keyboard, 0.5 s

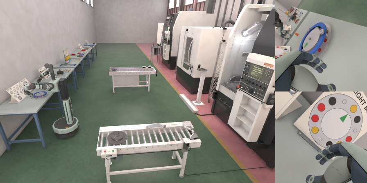R -2193 1351 3240, 0 100 -1, -100 1 6, 35, tips 13 15 105, 20 63 105, 5 63 106, -8 34 56. L -1951 1336 2652, 0 100 0, 13 0 -99, 35, tips 12 -16 104, 20 -63 105, 5 -63 105, -8 -34 55. Base. Camera 2307, 1 41 91, 100 -1 0

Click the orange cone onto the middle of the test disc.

R> a20 f16 w24 q9 x1
